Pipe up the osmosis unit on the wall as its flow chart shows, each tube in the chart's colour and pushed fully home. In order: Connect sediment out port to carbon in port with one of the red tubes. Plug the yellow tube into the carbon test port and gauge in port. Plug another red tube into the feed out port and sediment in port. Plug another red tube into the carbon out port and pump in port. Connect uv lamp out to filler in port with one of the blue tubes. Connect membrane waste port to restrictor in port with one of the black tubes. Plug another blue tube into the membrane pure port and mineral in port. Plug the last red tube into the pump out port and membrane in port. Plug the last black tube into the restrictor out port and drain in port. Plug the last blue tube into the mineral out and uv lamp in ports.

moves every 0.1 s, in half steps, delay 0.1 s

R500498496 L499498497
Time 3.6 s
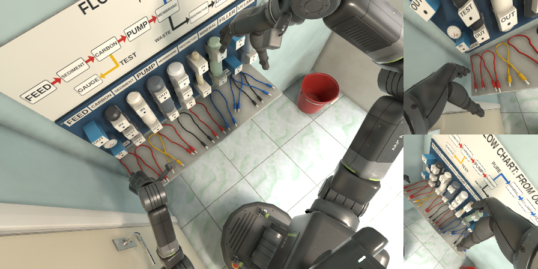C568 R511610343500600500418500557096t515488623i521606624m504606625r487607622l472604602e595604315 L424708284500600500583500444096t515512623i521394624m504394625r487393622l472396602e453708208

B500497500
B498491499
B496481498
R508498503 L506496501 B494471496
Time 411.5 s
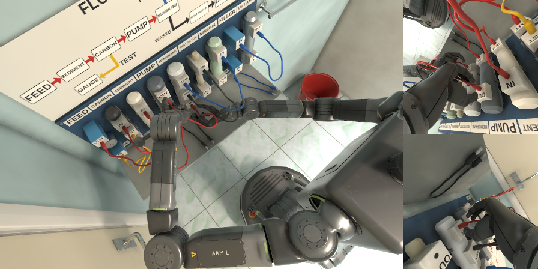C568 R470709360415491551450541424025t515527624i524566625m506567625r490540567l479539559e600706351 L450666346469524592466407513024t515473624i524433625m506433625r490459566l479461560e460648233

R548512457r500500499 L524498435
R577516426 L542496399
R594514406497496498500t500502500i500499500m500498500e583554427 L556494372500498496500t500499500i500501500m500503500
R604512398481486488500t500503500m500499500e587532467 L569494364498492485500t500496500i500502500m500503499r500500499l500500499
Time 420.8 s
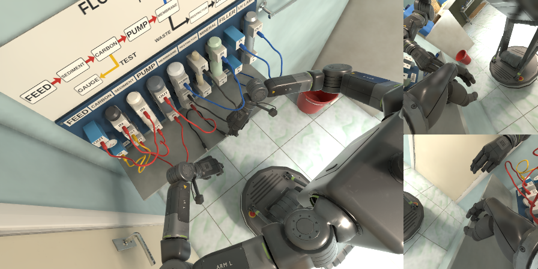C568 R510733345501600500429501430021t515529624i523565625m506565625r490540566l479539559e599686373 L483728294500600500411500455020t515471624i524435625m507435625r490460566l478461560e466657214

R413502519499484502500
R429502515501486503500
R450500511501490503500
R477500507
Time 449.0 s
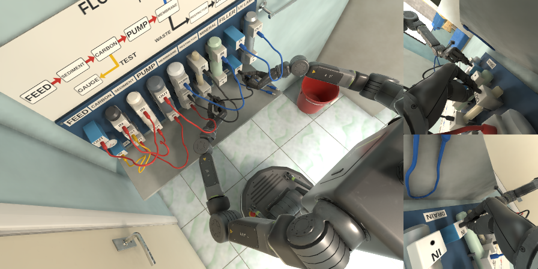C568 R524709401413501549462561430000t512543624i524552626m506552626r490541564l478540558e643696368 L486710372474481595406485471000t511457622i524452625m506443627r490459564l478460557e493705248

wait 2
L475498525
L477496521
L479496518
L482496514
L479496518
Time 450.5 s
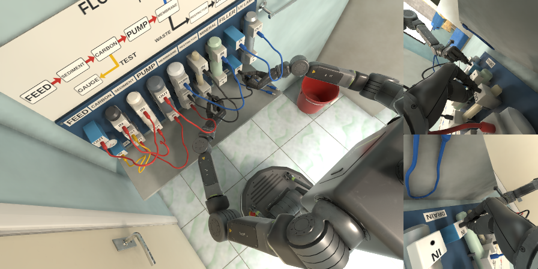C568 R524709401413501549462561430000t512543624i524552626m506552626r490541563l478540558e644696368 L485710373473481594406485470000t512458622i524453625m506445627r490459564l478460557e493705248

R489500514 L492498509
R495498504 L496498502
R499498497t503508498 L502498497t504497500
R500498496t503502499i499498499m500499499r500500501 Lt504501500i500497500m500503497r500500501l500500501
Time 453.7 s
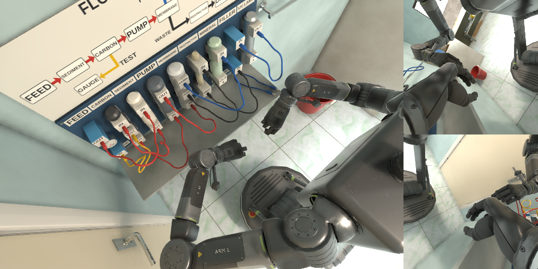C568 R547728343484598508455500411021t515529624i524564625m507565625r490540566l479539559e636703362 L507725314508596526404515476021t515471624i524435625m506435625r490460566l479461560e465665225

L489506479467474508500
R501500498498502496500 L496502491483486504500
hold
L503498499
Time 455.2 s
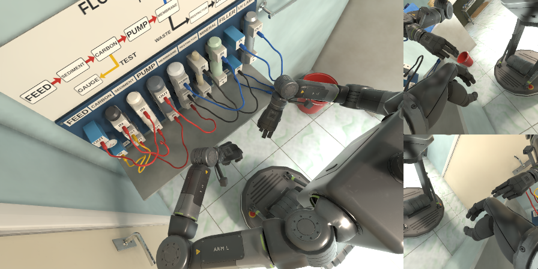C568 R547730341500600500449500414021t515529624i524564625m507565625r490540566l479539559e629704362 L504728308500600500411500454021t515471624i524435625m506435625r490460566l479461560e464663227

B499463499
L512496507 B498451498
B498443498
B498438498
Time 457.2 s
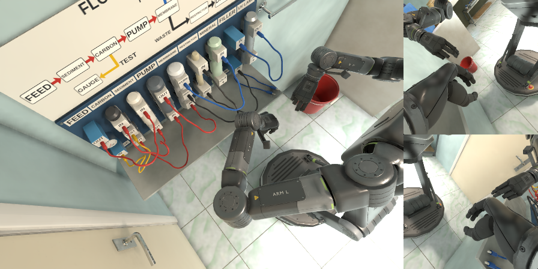C568 R585730371500600500448500414021t515529624i524564625m507565625r490540566l479539559e668704391 L543728339500600500411500455021t515471624i524435625m506435625r490460566l479461560e501663258

R484500530 L564500545
R472502544500504500500 L579500559
R456504567500504500500 L590502568
R442506582500506500500 L590502568
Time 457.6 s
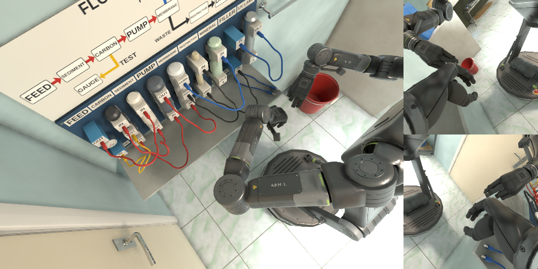C568 R582731377500600500447500415021t515529624i524564625m507565625r490540566l479539559e666703392 L555728347500600500411500455021t515471624i524435625m506435625r490460566l479461560e502666267

R432504594 L577502555
R432504594 L556500539
R436504587 L531498519
R442504574
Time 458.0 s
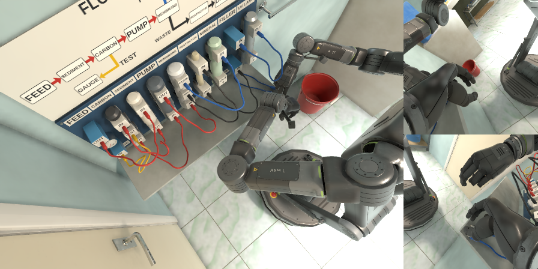C568 R567732396501600499445500416021t515529624i524564625m507565625r490540566l479539559e650696398 L568729357500600499411500455021t515471624i524435625m506435625r490460566l479461560e505672284

R453502560
R464500546
R481500526
R493498512
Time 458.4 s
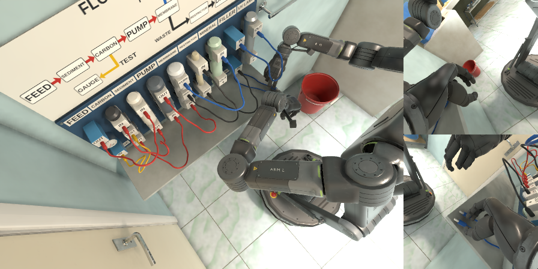C568 R560733406501600500445500416021t515529624i524564625m506565625r490540566l479539559e641690400 L568729357500600500411500455021t515471624i524435625m506435625r490460566l479461560e505672284

R499498502
hold
hold
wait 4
R504500493
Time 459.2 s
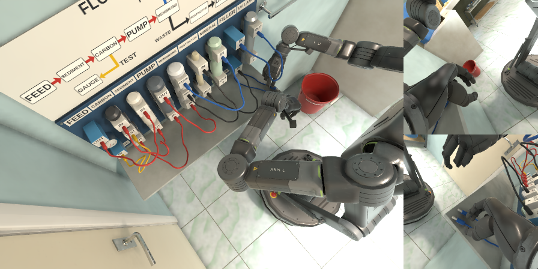C568 R559733406500600500445500416021t515529624i524564625m507565625r490540566l479539559e640690400 L568729357500600500411500455021t515471624i524435625m506435625r490460566l479461560e505672284

R508506491499498502500
R509518489
R511528490500496500500
R507532493
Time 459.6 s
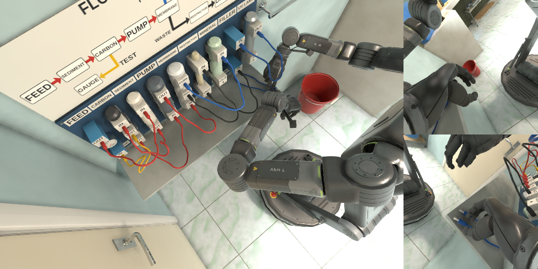C568 R561736404500600500446500416021t515529624i524564625m507565625r490540566l479539559e642692399 L568729357500600500411500455021t515471624i524435625m506435625r490460566l479461560e505672284

R505526496t500502500i500498500m500497500
R501514498t500505500i500496500m500495500
Ri500496500m500495500
R501500498t500504500i500496500m500495500
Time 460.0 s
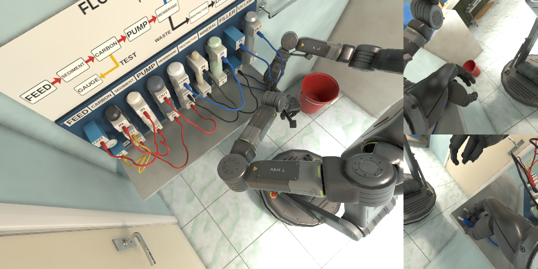C568 R561740404500600500447500415015t515532624i524562625m507561625r490540566l479539559e642693398 L568729357500600500411500455021t515471624i524435625m506435625r490460566l479461560e505672284

Rt500504500i500496500m500495500
Rt500504500i500495500m500499500
Rt500502499i500500499m500499499
Rt500506498i499499499m499497498r500500499l500500499
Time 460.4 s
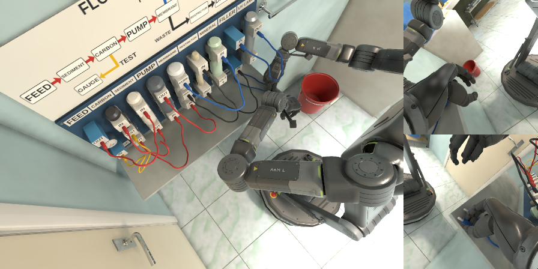C568 R561740404500600500447500415010t515534625i524558626m507559626r490540566l479539559e642693398 L568729357500600500411500455021t515471624i524435625m506435625r490460566l479461560e505672284

Rt501510496i499497498m499495497r500500497l500500497
Rt501511497i499495499m500494498l501500497
Rr500500497
R505494496500502500500t501510497r500500497l501501497
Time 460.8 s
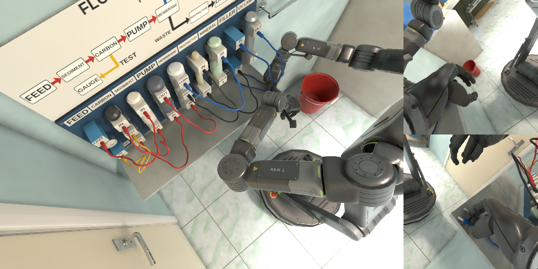C568 R561740404500600500447500415008t515535624i524559625m507558625r491540563l479539557e642693398 L568729357500600500411500455021t515471624i524435625m506435625r490460566l479461560e505672284

R511490490500506500500i499495498m499495498
R524486473502516501500r500500497l500500498e542528489
R539486456502526501500r499500497l500500498
R550496442500536500500
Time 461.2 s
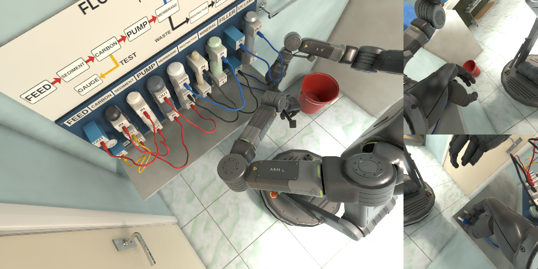C568 R565738400500600501439501421008t515535624i523558625m506558625r491540559l479539554e649697396 L568729357500600500411500455021t515471624i524435625m506435625r490460566l479461560e505672284

R554506440500538500500
R547512447497534501500r500501498l500501499
R535512458499524502500t500508498i500497499m500496498r500501499
R519508477499514502500t500503499i500499499m500499499
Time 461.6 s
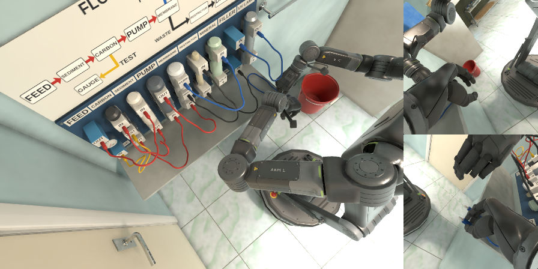C568 R573739391500600500424500435008t515535624i523558625m506558625r490540558l479540552e661703392 L568728357500600500411500455021t515471624i524435625m506435625r490460566l479461560e505672284

Rt500499500i500501500m500501500r500499501l500499501
Rt500499500i500501500m500501500
Rt500498500i500502500m500502500
Rt500498500i500503500m500503500
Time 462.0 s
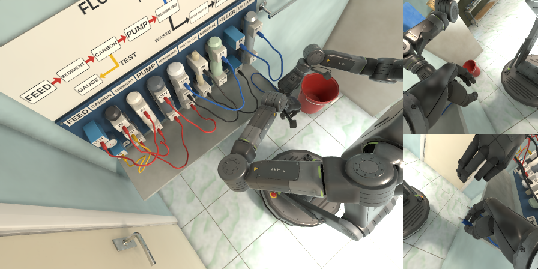C568 R574740389499600500422499438011t515533624i524560625m506560625r490539558l478540553e665705390 L568729357500600500411500455021t515471624i524435625m506435625r490460566l479461560e505672284

Rt500494500i500506500m500507500r500500502l501500501
Rl501499502
Rr500501504l500500505
Rm500501500r500501504l500500504
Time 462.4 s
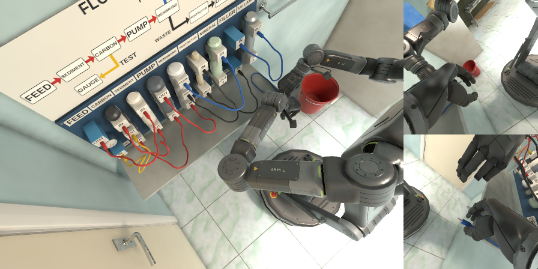C568 R574740389499600500422499438023t515528624i524566625m506566625r490540561l479539555e665705390 L568729357500600500411500455021t515471624i524435625m506435625r490460566l479461560e505672284

hold
Rr500500502l500500502
R503500499498500499500r500500502
R499502502488500493500r500500502
R496502507477500483500
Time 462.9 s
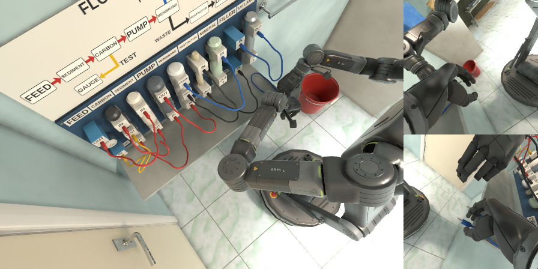C568 R574741389500600499422499438024t515527624i524566625m506567625r490540565l478539559e665704390 L568729357500600500411500455021t515471624i524435625m506435625r490460566l479461560e505672284

R491504511463500472500
R490508513456500465500
R491508511458500465500
R493504507468498473500
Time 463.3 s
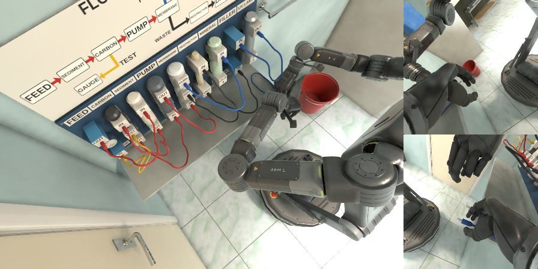C568 R573742390515597479422499438024t515527624i524566625m506567625r490540566l478539559e655702392 L568729357500600500411500455021t515471624i524435625m506435625r490460566l479461560e505672284

R498500503482498484500
R501500498493500493500
hold
R503498499
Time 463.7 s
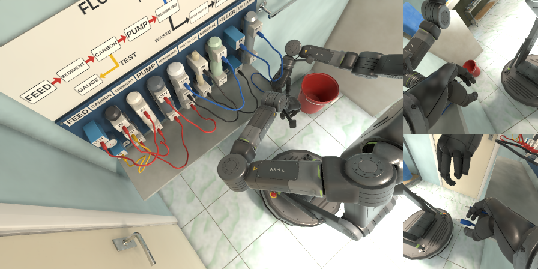C568 R573742390528589465422499438024t515527624i524566625m506567625r490540566l478539559e647699394 L568729357500600500411500455021t515471624i524435625m506435625r490460566l479461560e505672284

hold
hold
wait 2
R502498501502498501500
R503498502t500503500i500499501m500497500
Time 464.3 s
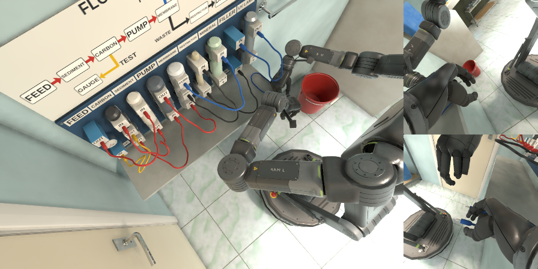C568 R573742390528589465422500438024t515527624i524566625m506567625r490540566l478539559e647699394 L568729357500600500411500455021t515471624i524435625m506435625r490460566l479461560e505672284

Rt500505500i500497501m500495500
Ri500496500m500495500
Rt500504500i500494500m500495500
Rt500504500i500494500m500495500
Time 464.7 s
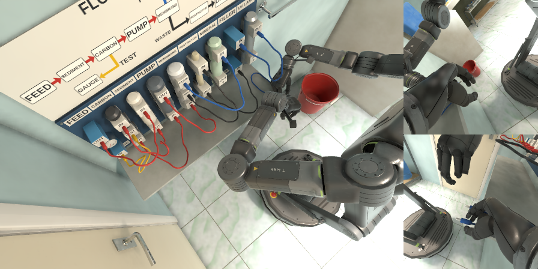C568 R573742391528590466422500437015t515532624i524563626m506562625r490540566l478539559e647698394 L568729357500600500411500455021t515471624i524435625m506435625r490460566l479461560e505672284

Rt500504500i500495500m500495500
Rt500502500i500493500m500495500
Ri500498499m500499499
Rt501507498i499497498m500498498r500500499
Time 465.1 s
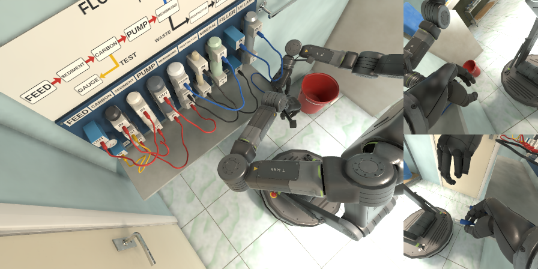C568 R573742391528590466422500437009t515533625i524557626m506557626r490540566l478539559e647698394 L568729357500600500411500455021t515471624i524435625m506435625r490460566l479461560e505672284

Rt501512496i499496498m500497498r500500497l501501498
Rt502513496i499494498m500495498
Rr500500497l501501497
Ri498493498r500500497
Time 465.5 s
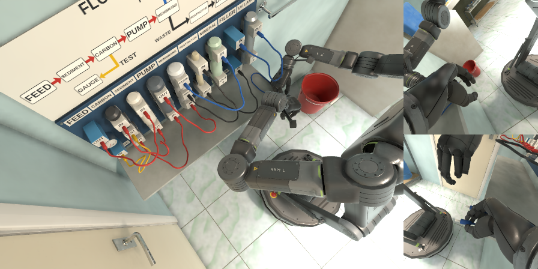C568 R573742391528590466422500437008t515535624i524558626m506557625r490540563l479540557e647698394 L568729357500600500411500455021t515471624i524435625m506435625r490460566l479461560e505672284

Rr500500497l500500498
Rr500500497l500500498
hold
Rr500501497l500501498
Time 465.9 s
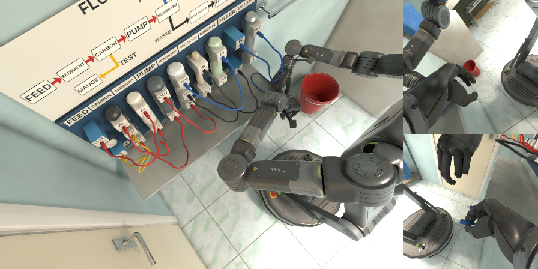C568 R573742391528590466422500437007t515535624i524558626m506557625r490540560l479540554e647698394 L568729357500600500411500455021t515471624i524435625m506435625r490460566l479461560e505672284

hold
R502496501500498500500 Lt500502500i500498500m500499500
R505490503r499501498l500501498
R514484511500492500500
R529478525502486501500
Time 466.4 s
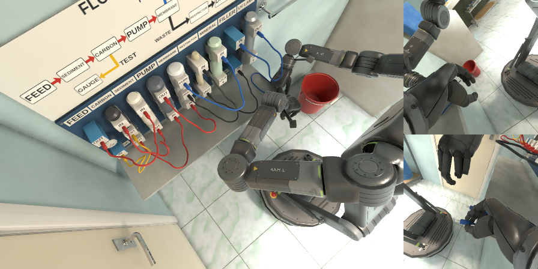C568 R574741392528590466424500435007t515535624i524558626m506557625r490542556l478542551e647698395 L568729357500600500411500455024t515473624i524434625m506434625r490460566l479461560e505672284

R544480539502476501500r500502499 L503500502
R555484551503470499500 L502500508498498496500
R561492557501466498500 L501504522491496492500
R561496557498466499500e502462534 L496508540484492488500
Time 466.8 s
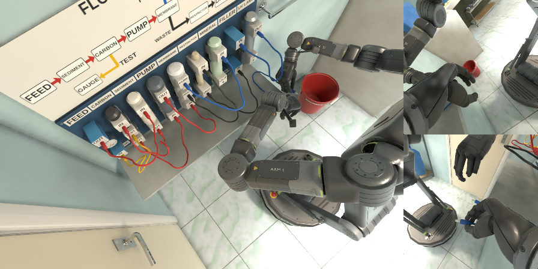C568 R583738401534590473436501423007t515535624i524558626m506557625r490543556l478542551e648693400 L568729359502600497411501454024t515473624i524434626m506434625r490460566l479461560e506673285

R557498552498468499500e506458536 L497512557477490483500
R548498544498474499500e505458534 L497514569469486481500
R533498530500482500500e504468524 L498514574466486479500
R518498513e500480514 L497514576465486480500
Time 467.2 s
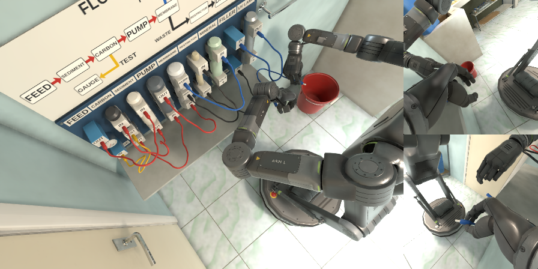C568 R593739410538590478451500413007t515535624i524558626m506557625r490543555l478542551e649686406 L568732370515597480416502447024t515473624i524434626m506434625r490460566l479461560e511676298

Re500490507 L497514564471488482500
L499512551477490488500
L498508534484494492500
L498502518
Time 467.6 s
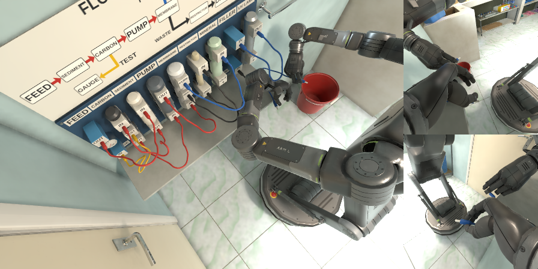C568 R593739411538590479452500412007t515535624i524558626m506557625r490543555l478542551e649685407 L568734381526590465419500441024t515473624i524434626m506434625r490460566l479461560e519677311

R501498498 L499500506498498499500
hold
L499498497
hold
